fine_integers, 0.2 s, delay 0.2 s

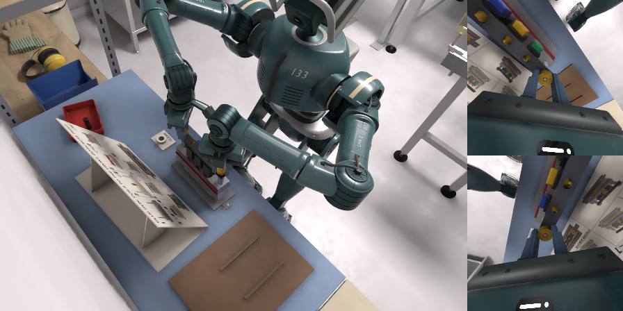R 420 -86 176, 1 -1 -100, 81 59 1, 25. L 419 85 176, 0 1 -100, -56 83 1, 25. Base. Camera 759 438 984, -41 -38 -83, -74 67 6
41968,-8631,17605,14238,27836,-3,2504,41909,8549,17628,-9202,30024,100,2510,0,0,0

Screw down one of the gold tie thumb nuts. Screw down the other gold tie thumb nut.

42054,-8679,17612,14480,27712,-5,3640,41904,8542,17562,-9071,30063,104,3628,3,-1,0
